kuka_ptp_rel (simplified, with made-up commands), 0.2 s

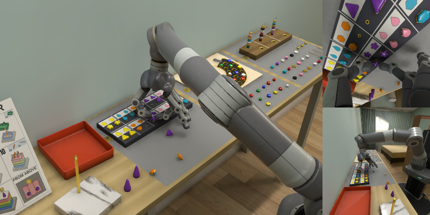R joints -12 49 -65 75 14 114 79, 628 -196 35, -3 22 -97, -98 -21 -2, 12, tips 0 -20 158, 30 113 166, 0 16 160, -30 113 165. Torso joints 506. Base. Camera 217 899 939, 27 -76 -59, -93 -37 5

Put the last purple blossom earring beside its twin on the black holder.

PTP_REL {A1 -0.18, A2 0.23, A3 0.12, A4 0.34, A5 0.41, A6 -0.94, A7 -0.45}
GRIP(0.0)
